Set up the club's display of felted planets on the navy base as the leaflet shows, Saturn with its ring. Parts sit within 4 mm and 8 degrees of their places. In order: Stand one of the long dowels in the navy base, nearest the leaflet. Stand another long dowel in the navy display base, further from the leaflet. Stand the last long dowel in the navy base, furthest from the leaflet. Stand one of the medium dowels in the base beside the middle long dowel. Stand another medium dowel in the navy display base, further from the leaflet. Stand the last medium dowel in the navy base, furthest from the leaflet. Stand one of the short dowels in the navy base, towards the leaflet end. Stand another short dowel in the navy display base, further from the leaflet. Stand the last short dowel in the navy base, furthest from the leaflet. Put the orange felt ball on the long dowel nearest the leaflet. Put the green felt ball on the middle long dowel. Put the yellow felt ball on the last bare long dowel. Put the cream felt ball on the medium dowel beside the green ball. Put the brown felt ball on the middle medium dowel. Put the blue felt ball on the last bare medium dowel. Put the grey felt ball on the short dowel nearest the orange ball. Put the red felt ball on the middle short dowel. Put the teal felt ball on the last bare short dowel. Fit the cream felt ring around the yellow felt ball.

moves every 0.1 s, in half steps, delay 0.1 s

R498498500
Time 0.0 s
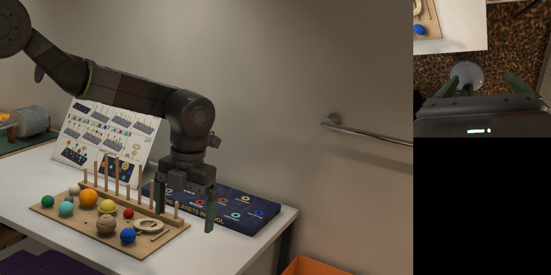C520 R498630465500600500587500450110e420532436

R498494500
R498484500e500484500
R498468500e500466500
R498454500e500456500
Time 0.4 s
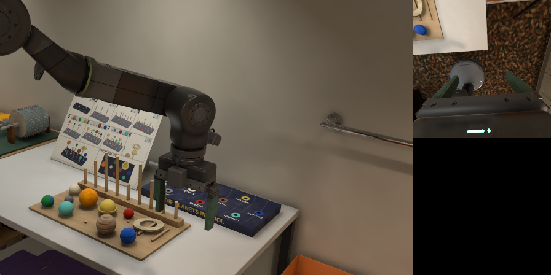C520 R498628465500600500587500450110e420531436

R498446500e496456498
R498448498e498458498
R498454498e498458498
R498460500e500458500
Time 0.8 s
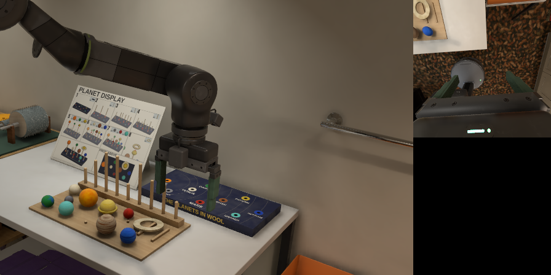C520 R498617465500600500587500450110e419522436

R498460500e500458500
R498458500e500458500
R498458500e500458500
R498462500e502458502
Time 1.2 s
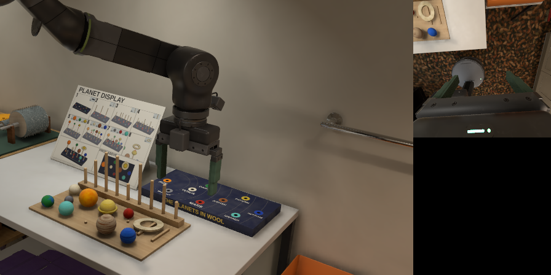C520 R498608465500600500587500450110e419513436

R498476498e504464502
R498490498
R498498500
hold
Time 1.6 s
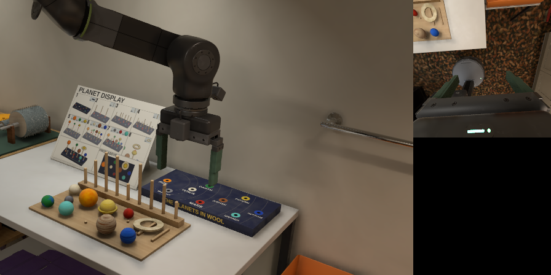C520 R498605465500600500587500450110e420506436

hold
hold
B502500500
B511499500
B525498500
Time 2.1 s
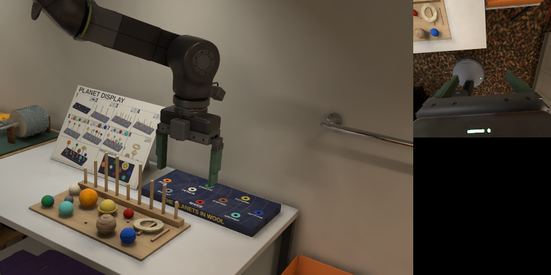C520 R498604465500600500587500450110e420506436

B540497500
B551497500
B557497500
B557497500
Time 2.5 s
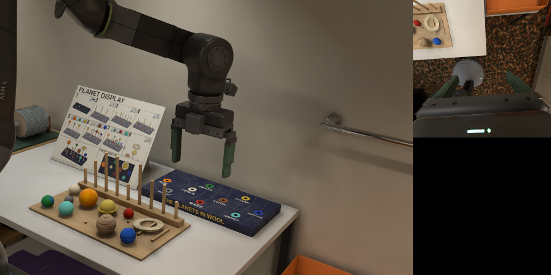C520 R509604480500600500587500450110e432506454

B552496500
B541497500
B527498500
B512499500
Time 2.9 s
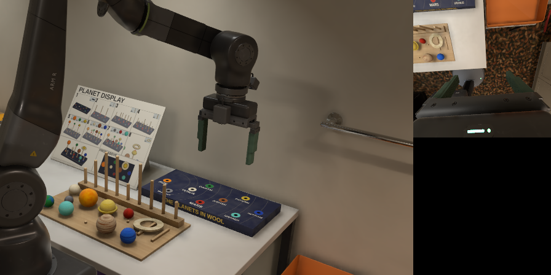C520 R520605498500600500587500450110e442506469

hold
hold
hold
hold
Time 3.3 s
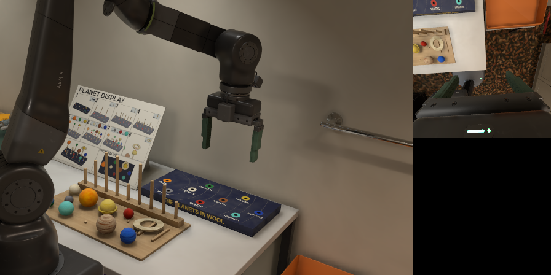C520 R520604498500600500587500450110e442506469

hold
hold
hold
R488502508
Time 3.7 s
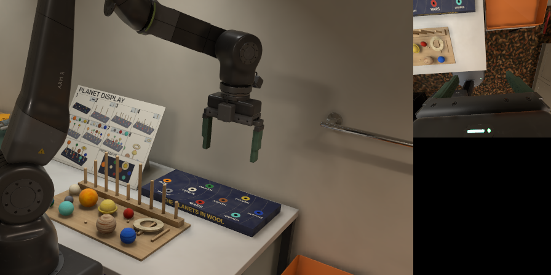C520 R521604499500600500587500450110e442506469

R478506520500500500460
R465510537500500500460
R453514549502498500460
R439518563502498498500
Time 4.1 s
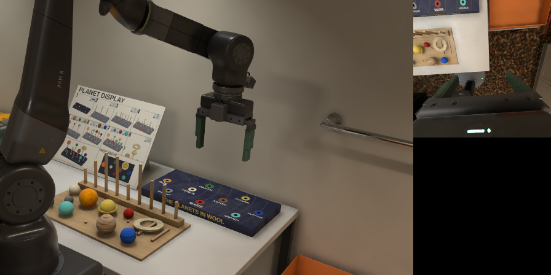C520 R514607506500600500587500451110e440506471

R431522573504498498500
R427526579504498498500
R425526579504496498460
R425526579506496498460
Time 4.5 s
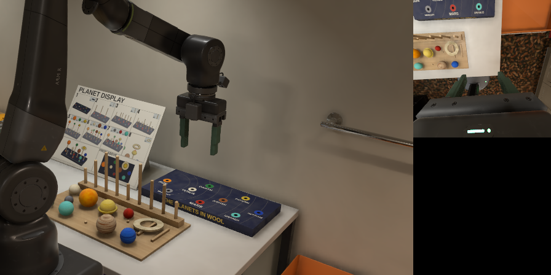C520 R501611520502600501588499452061e436505473

R425526579506496500470
R427526579506496500500
R427526579506496498500
R427526579506496498500
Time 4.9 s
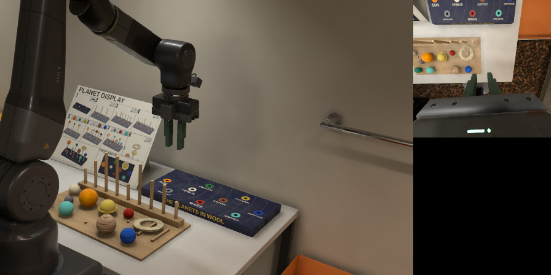C520 R486617537503600505589500455023e432506477

R425526579506494498500
R427526579506494498500
R427526579508496498500
R427526581508496498500
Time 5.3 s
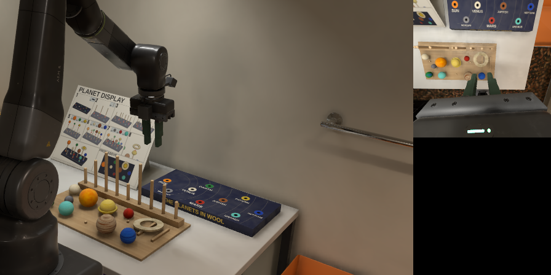C520 R468624555505599509591499458023e428508487

R427526579506496500500
R427526579506496500500
R429526579506496498500
R427528579506496498500
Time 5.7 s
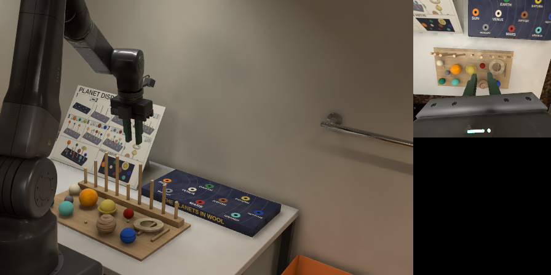C520 R454629570506599513592500460023e425511495

R429528579504496500500
R431530575504496500500
R435534569
R445534559
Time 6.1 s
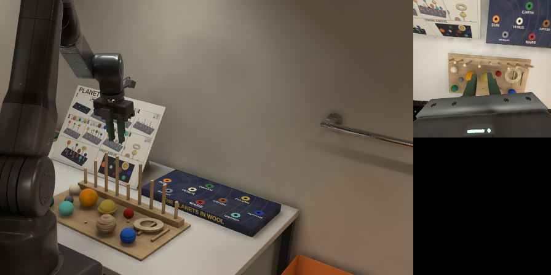C520 R437636589507599515593499463023e417518511

R459534545
R474530526
R486524512
R494512504
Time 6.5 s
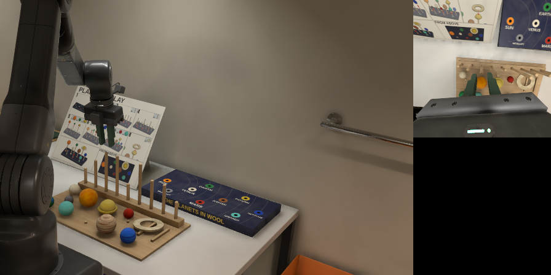C520 R431642595507599515593499463023e415523518

hold
hold
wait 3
R502498494
R502496494
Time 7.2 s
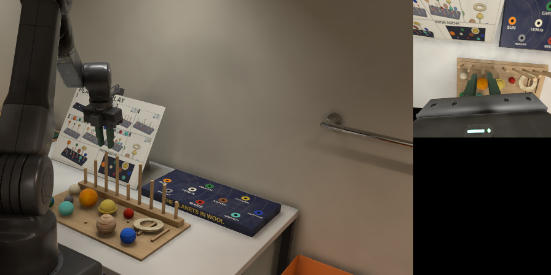C520 R431644596506599516593500463023e414524519

hold
hold
hold
R502514498502500500500
R502532498
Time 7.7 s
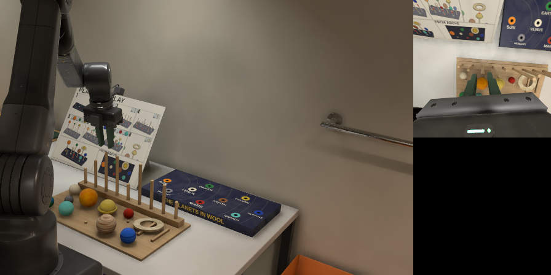C520 R431643596506599516593500463023e414524519

R502548496
R502552496
R502544498
R500528498
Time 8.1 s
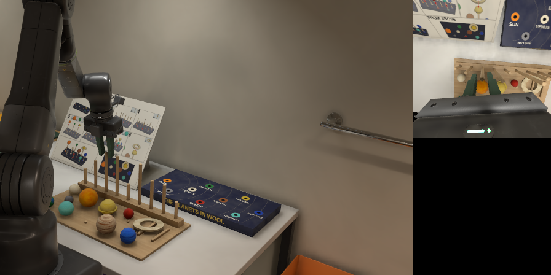C520 R431652596506598516593500463023e414528524

R500512496
hold
hold
R502498498500500500477
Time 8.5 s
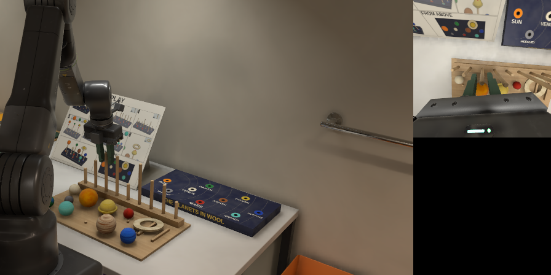C520 R431657596507598516593500463023e414529526

hold
hold
R500498498
hold
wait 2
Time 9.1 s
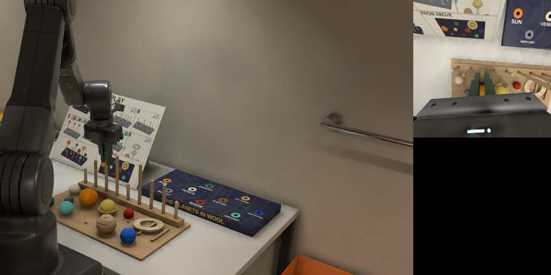C520 R431657596507598516593500463009e414530526

hold
R500486498
R500470498
R502448498
R508436500500498500500
R534434518500494500500
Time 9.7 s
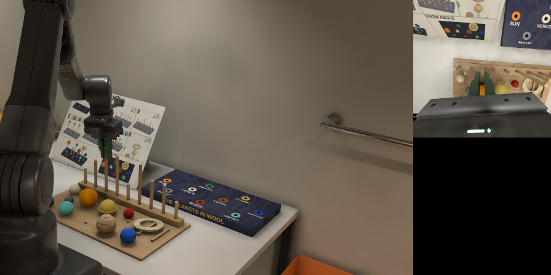C520 R431651596507598516593500463009e414527523

R563442535500486500500
R581454547500480500500
R587462549500474500500
R589470551500470500500
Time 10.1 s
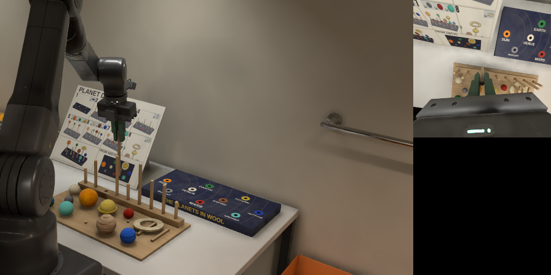C520 R442639603505598517596500472009e420525521

R591474553500466500500
R593482553502466498500
R591492551502468498500
R581516547500472500500
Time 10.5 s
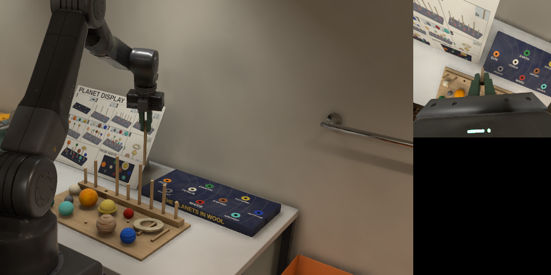C520 R461634614501599517600500495009e431532528

R569542539500476500500
R546558525502484500500
R526556514502492500500
R512544504
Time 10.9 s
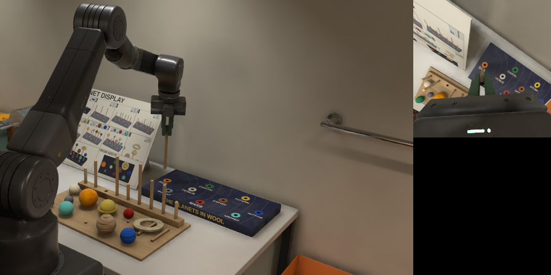C520 R476641623497599517599500513009e440544537

R504532500500498498500
R500516498
hold
hold
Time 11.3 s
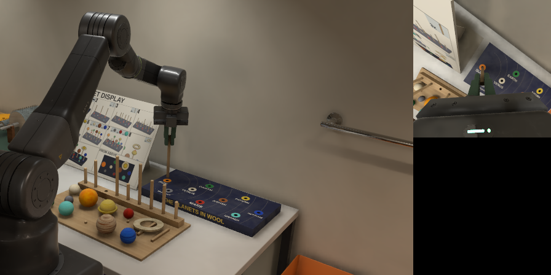C520 R477649624498599517599500515009e441549540

hold
hold
hold
R498498498
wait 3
R500500498
R502506498
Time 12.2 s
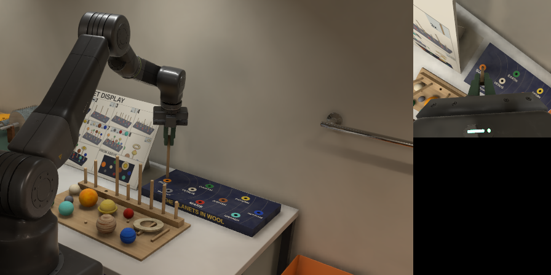C520 R477649624498599517599500515009e441548540

R502510498
R500510498
R500508498
R500510498
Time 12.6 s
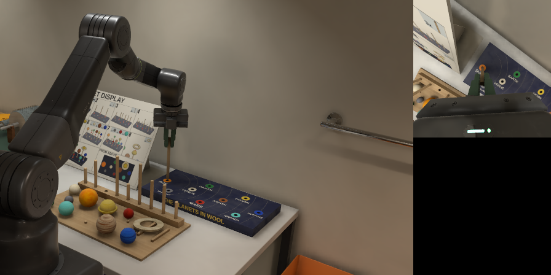C520 R477651624498599517599500515009e441549540

R500510498
R500510498
R500508498
R500510498
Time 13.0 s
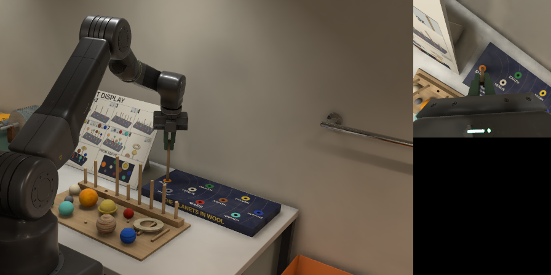C520 R477653624498599517599500515009e442551541

R500510496
R500510498
R500510498
R500508498
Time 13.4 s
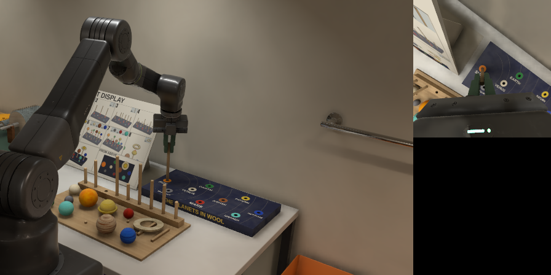C520 R477656624498599517599500515009e442552542

R500504498
hold
hold
R500498496502500500513
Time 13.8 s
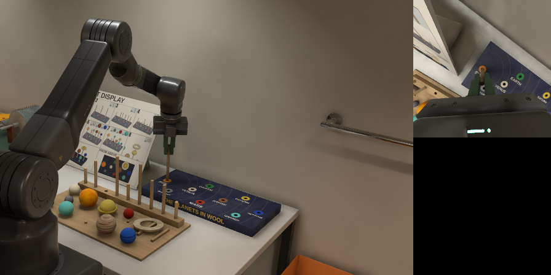C520 R477657624498599517599500515009e442553542

hold
hold
hold
hold
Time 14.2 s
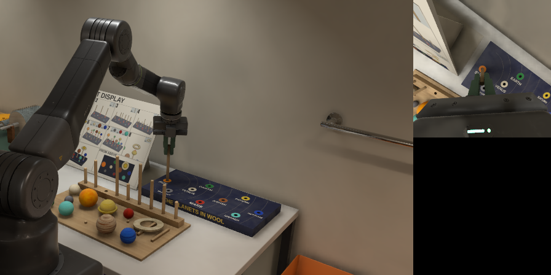C520 R477657624498598518599500515012e442552542

hold
hold
R500488498
R500474498
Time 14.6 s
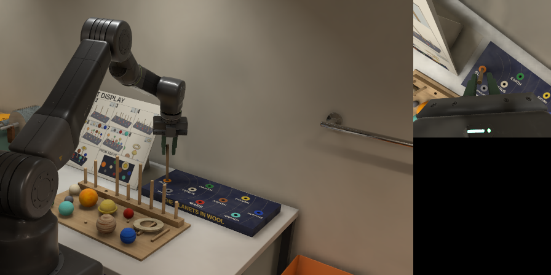C520 R477657624498598518599500515022e442552542

R498452498
R498434496500502500503
R478430476498508500500
R449446449496518500500
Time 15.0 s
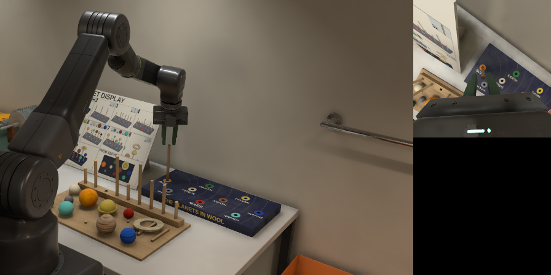C520 R477646624498598518599499513022e441548539

R429464433496528500500
R427480429494534500500
R431490431494536502500
R431492435494538502500
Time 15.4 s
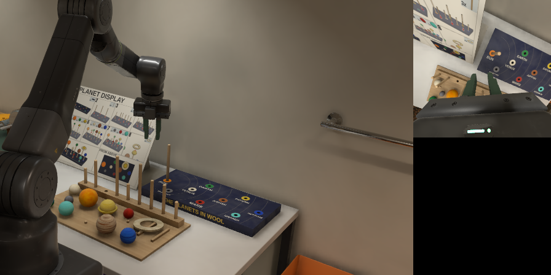C520 R462640610501599514600500492025e433534530

R431492433494536502500
R427492429494534502500
R433500435494528502500
R443510445496520502500
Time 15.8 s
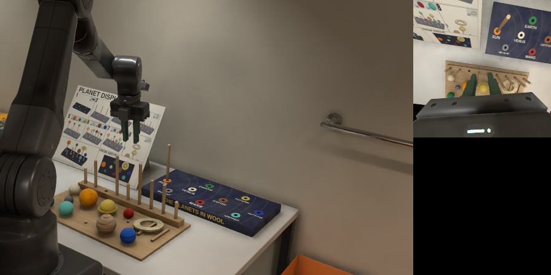C520 R448638596504599510594500467025e424525521

R463522463498512502500
R482524480
R494520490
hold
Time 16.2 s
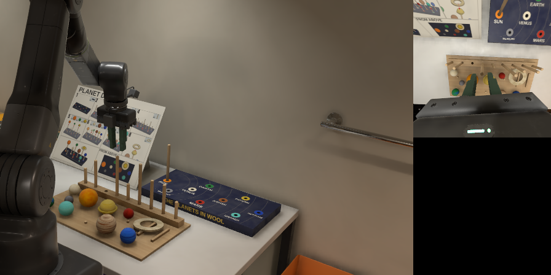C520 R441643590503600508592500460025e420523518

hold
hold
R500514498
R500532498
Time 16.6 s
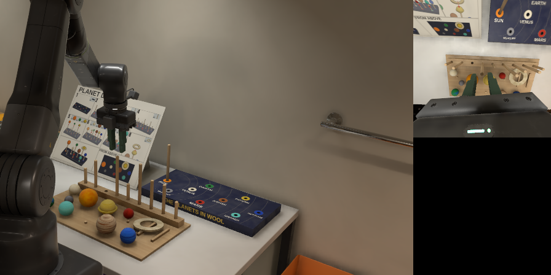C520 R441644589503600508592500460025e420523518

R500546498
R500550498
R500540498
R500528496
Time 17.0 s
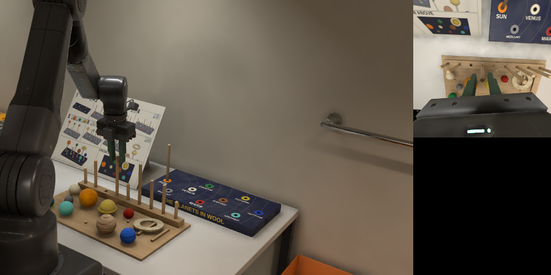C520 R441654590503600508592500460025e420527523

R500512496
hold
hold
R502498498500500500475
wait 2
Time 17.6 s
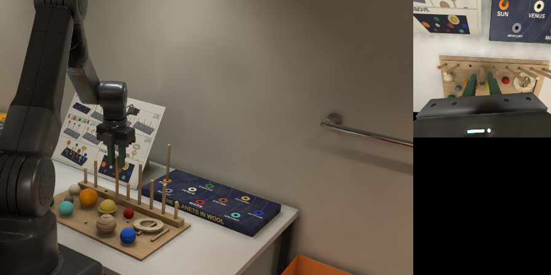C520 R441656589503600508592500460025e420529525

R500498498
hold
hold
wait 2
R500486498
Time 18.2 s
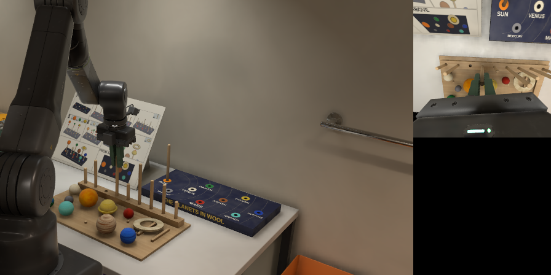C520 R441656589503600508592500460009e420529525

R500468498
R502446498
R510434500
R544444513500502500500
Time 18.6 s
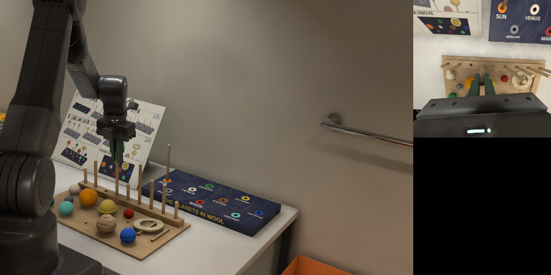C520 R441650590503600508592500460009e420526522

R580462529500504500500
R601482537500506500500
R605492538500506500500
R605498538500508498500
